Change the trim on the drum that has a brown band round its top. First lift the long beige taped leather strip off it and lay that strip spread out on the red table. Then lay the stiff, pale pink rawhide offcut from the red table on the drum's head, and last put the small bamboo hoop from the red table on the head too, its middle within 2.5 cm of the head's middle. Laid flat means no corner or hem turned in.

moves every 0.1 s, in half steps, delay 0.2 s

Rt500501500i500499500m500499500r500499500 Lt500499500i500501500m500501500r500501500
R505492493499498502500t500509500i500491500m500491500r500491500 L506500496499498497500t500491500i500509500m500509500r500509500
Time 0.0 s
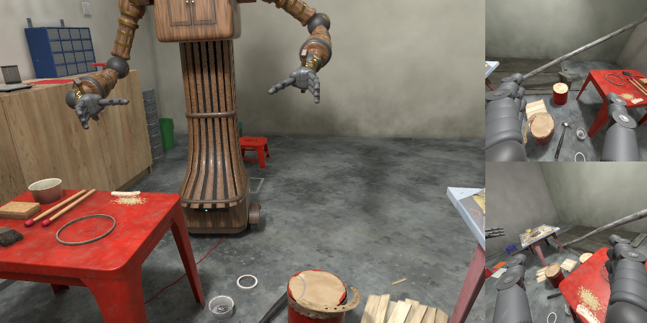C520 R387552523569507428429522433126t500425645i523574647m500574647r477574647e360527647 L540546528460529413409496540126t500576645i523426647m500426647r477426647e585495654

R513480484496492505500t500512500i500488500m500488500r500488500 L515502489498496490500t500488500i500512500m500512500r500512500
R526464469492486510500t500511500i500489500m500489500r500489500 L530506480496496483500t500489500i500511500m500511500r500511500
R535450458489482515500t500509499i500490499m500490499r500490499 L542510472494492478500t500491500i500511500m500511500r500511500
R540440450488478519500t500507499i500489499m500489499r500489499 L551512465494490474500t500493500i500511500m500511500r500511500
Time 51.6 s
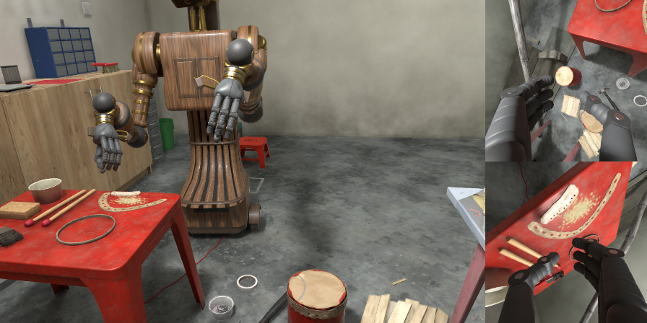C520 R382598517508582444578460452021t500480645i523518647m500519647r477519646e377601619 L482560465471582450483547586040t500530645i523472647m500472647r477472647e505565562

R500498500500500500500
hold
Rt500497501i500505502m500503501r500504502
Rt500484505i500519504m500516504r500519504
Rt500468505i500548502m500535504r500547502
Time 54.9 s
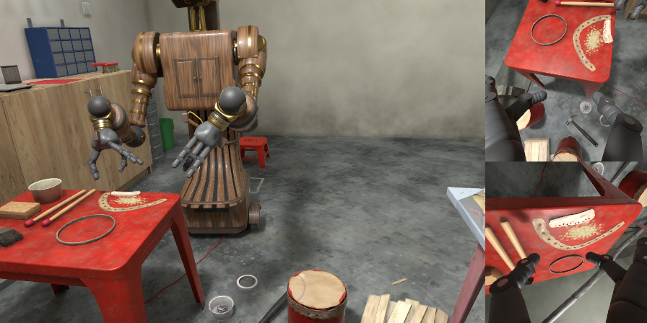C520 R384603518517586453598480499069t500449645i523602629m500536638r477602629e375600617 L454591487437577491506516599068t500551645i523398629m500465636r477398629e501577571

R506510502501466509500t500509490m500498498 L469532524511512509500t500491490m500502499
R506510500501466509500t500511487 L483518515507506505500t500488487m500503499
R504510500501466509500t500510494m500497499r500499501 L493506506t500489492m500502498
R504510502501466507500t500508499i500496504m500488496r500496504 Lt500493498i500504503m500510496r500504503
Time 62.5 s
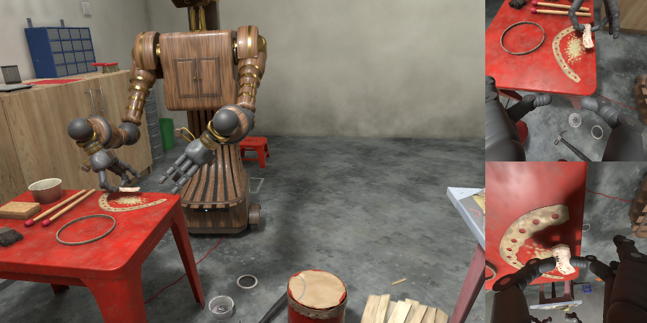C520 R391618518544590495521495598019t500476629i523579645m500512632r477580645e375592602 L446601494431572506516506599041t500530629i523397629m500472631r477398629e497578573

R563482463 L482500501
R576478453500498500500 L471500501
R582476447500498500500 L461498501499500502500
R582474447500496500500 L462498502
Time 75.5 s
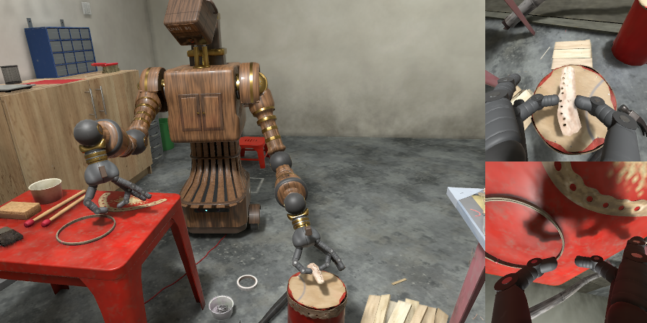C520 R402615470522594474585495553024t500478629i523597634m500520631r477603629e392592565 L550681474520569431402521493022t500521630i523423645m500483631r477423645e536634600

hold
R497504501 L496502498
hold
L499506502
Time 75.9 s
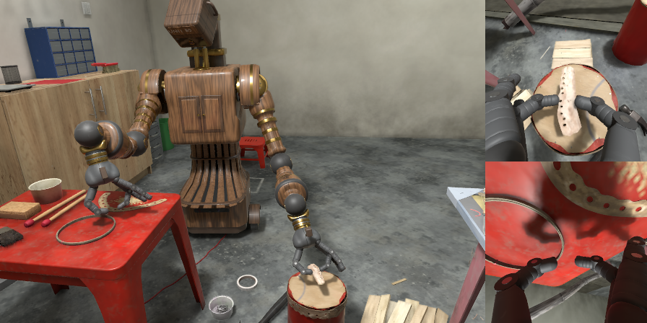C520 R402616470522594474585495553024t500478629i523597634m500520631r477603629e393593565 L550681474520569431402521493022t500521630i523423645m500483631r477423645e536635600

L501518503
L502530505
R500498500 L501532503
R498500499 L499534502
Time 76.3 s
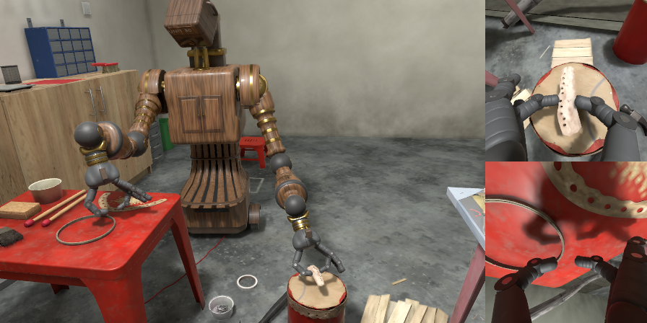C520 R402616470522594474585495553024t500478629i523597634m500520631r477603629e393593565 L550683475520569431402521493022t500521630i523423645m500483631r477423645e536635601

R497498501 L497530501
R497498501 L499522502
L499510502
R500500500 Lt500496498m500506497
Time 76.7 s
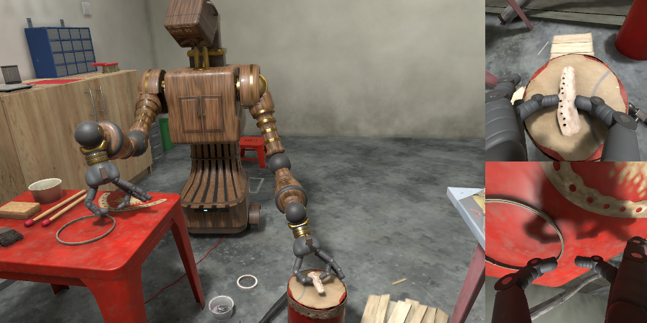C520 R402616470522594474585495553024t500478629i523597634m500520631r477603629e392593565 L550690475520569431402521493022t500521630i523423645m500483631r477423645e534635600

Lt500499500m500501500
L502500501t500502500m500499500
L504500502t500503500m500497500
Lt500505500m500495500
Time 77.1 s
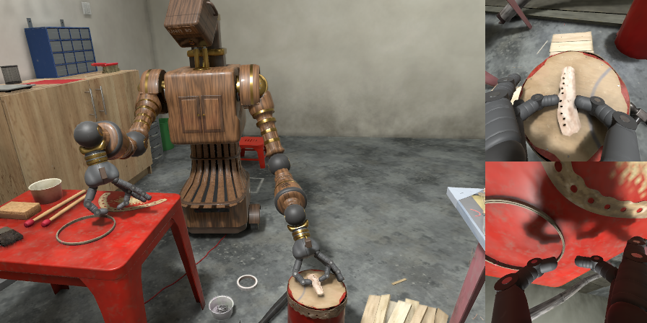C520 R401616470522594474585495553024t500478629i523597634m500520631r477603629e392593565 L550692475520569431402521493022t500521630i523423645m500482631r477423644e534635600

Lt500507500i500494497m500492500r500494497
L499498502t500507500i500485492m500491500r500489494
Li500485492r500482490
Li500483490r500482489
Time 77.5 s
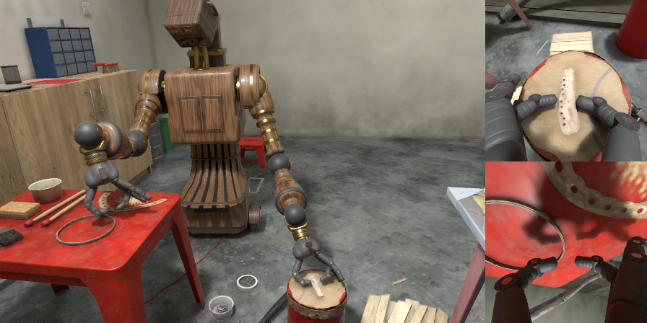C520 R401616470522594474585495553024t500478629i523597634m500520631r477603629e392593565 L550692475520569431402521493030t500525630i523422644m500478631r477422644e534635600

Lt500501500i500490494r500487491
Li500492494r500492494
Li500495496
hold
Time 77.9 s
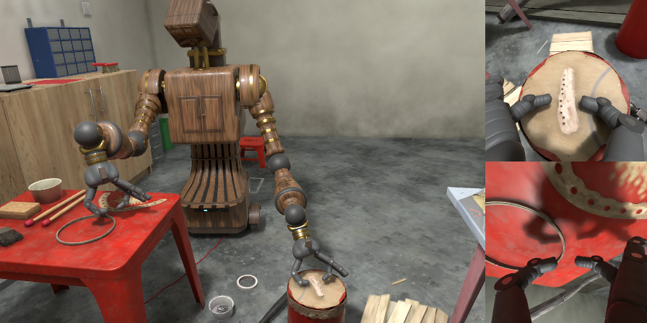C520 R401616470522594474585495553024t500478629i523597634m500520631r477603629e392593565 L550692476520569431402521493041t500530629i523403634m500471631r477403633e534636600

Li500497498r500498499
hold
hold
L500482500i500499499
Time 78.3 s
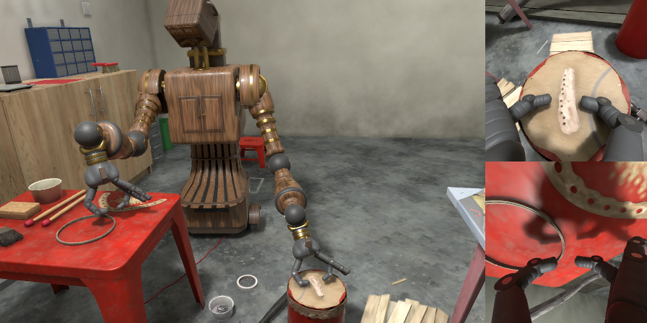C520 R401616470522594474585495553024t500478629i523597634m500520631r477603629e392593565 L550692475520569431402521493041t500530629i523398629m500471631r477398629e534636600

L502462501t500495500m500505500
L493448497t500494500
L480444492504502502500m500505500
L461436484507506503500m500505500
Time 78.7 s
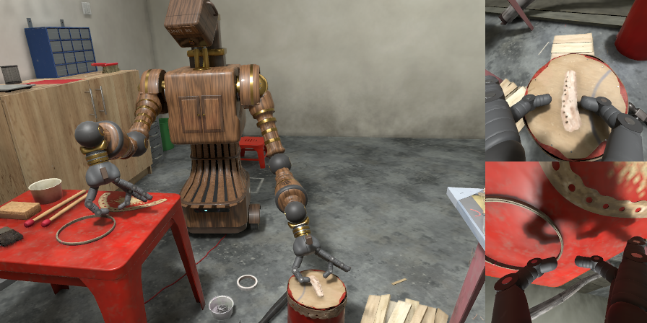C520 R402616470522594474585495553024t500478629i523597634m500520631r477603629e393593565 L551688476520569431402521493040t500529629i523399631m500472631r477397629e535636601

L447430480509508504500t500498500m500505500
L437426478510510506500t500498500
L437422478512510507500t500497500m500502500
L436420478512510507500t500499498i500499499m500504498
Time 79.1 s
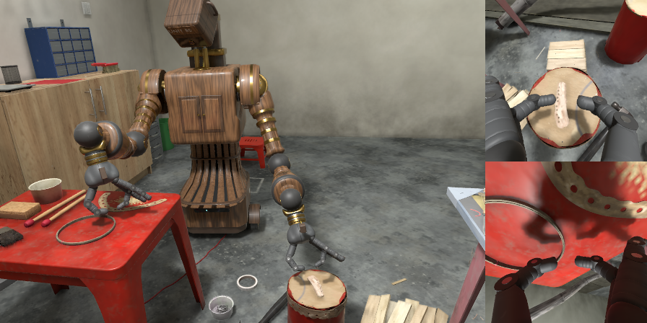C520 R401616470522594474585495553024t500478629i523597634m500520631r477603629e392593565 L543674473516573433402519497029t500525630i523399631m500478631r477397629e533635598

L436422478510510506500t500498499m500500499
L437424478511510505500t500499499m500503499
L437422478513510505500t500499500i500497498m500498501
R502498501 L436420478513510505500
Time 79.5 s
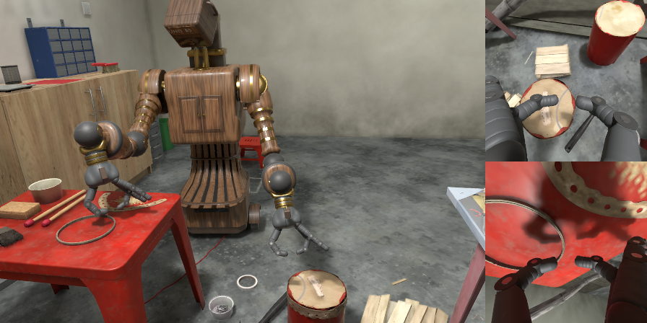C520 R401616470522594474585495553024t500478629i523597634m500520631r477603629e392593565 L528658468507579439401514506023t500523629i523399631m500482630r477397629e526630588

L436420478511510505500i500498498m500498501
R501500498 L436424478513510505500
R500500500 L437424478513510505500
R500498500 L438422477511510505500
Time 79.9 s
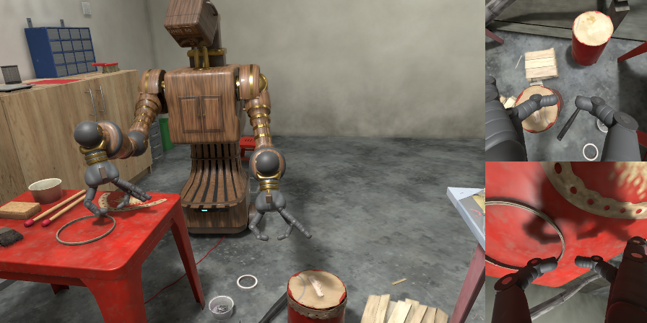C520 R401616470522594474585495553024t500478629i523597634m500520631r477603629e392593565 L514641464500584446402510515024t500522629i523398629m500480631r477397629e518622575

L438422477511510505500
L436422478513510505500
L433422479513510505500
L434422477511510505500
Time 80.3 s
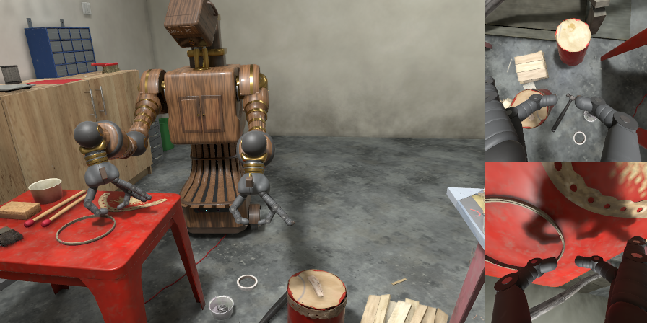C520 R402616470522594474585495553024t500478629i523597634m500520631r477603629e392593565 L500624459493588454403504523024t500522629i523397629m500480631r477397629e509608563

L434424477512510503500
L441430480512508503500
L450438486509506504500
L463454489506506502500
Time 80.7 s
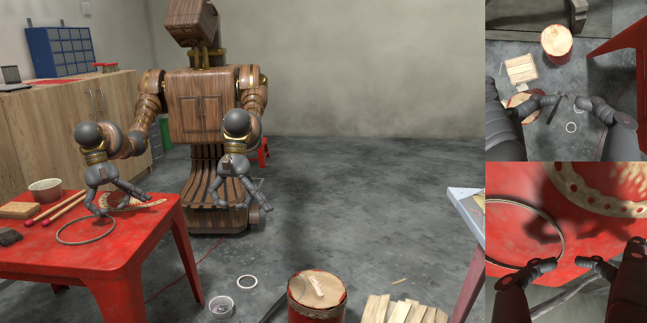C520 R401616470522594474585495553024t500478629i523597634m500520631r477603629e392593565 L485608454487592463405499530024t500522629i523397629m500480631r477397629e502588553

L477468493504504502500
R500498500 L487484495
R498500499 L493496497
hold
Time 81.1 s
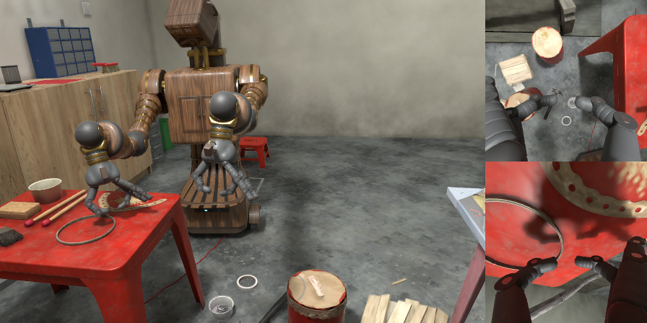C520 R402616470522594474585495553024t500478629i523597634m500520631r477603629e393593565 L477597452485594469406496534024t500522629i523397629m500480631r477397629e499570550

R497498501
hold
hold
L503498499
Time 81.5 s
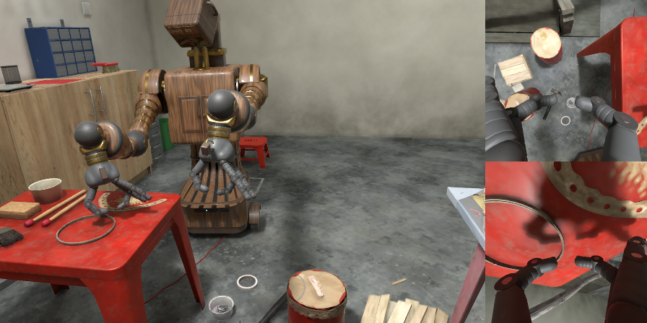C520 R401616470522594474585495553024t500478629i523597634m500520631r477603629e392593565 L476597451484594470406495534024t500522629i523397629m500480631r477397629e498569549

hold
R502498501 L504498502
R503500499
R503500499
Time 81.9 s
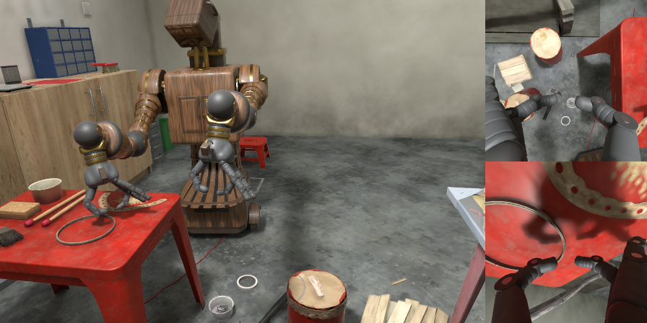C520 R401616470522594474585495553024t500478629i523597634m500520631r477603629e392593565 L476597451484594470406495534024t500522629i523397629m500480631r477397629e498569549

R503498499
R502504501
R502516501 L500498500
R500524500
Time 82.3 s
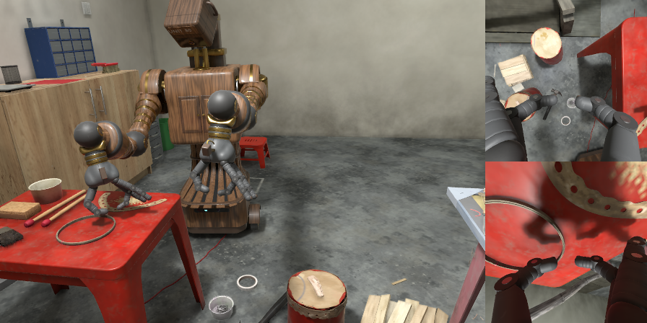C520 R401616470522594474585495553024t500478629i523597634m500520631r477603629e392593565 L477597451484594469406495534024t500522629i523397629m500480631r477397629e498569549

R499526502
R498526504 L497498501
R499526502
R500516500
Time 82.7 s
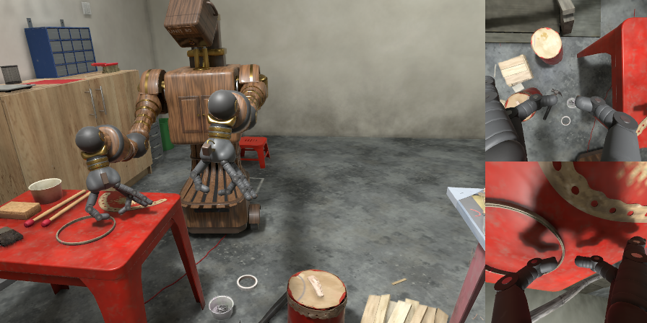C520 R402620470522594474585495553024t500478629i523597634m500520631r477603629e393595566 L477597451484594469406495534024t500522629i523397629m500480631r477397629e498569549

R500508500i500504496
R499506502499502502500i500504496
Ri500505496
Ri500505495
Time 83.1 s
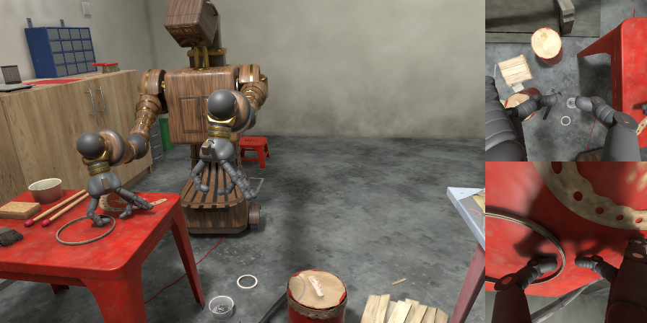C520 R402624470523594474585494553024t500478629i523598633m500520631r477603629e392597566 L477597451484594469406495534024t500522629i523397629m500480631r477397629e498569549

R502504501t500504500m500496500
Rt500505500i500503497m500495500
Rm500495500
R502504501m500495500 L500498500
